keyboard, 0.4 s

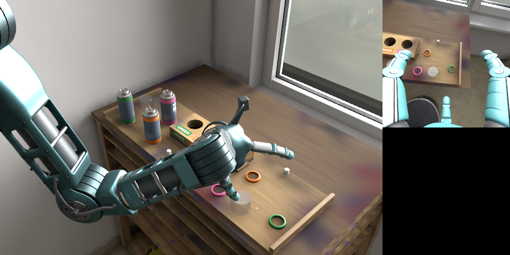R 117 541 613, 53 72 44, 40 24 -88, 148, tips 0 -84 153, 73 42 153, -73 42 153. Base. Camera 769, -1 59 81, 100 2 0

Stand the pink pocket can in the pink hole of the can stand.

> r1 w1 B 103 9 10.9
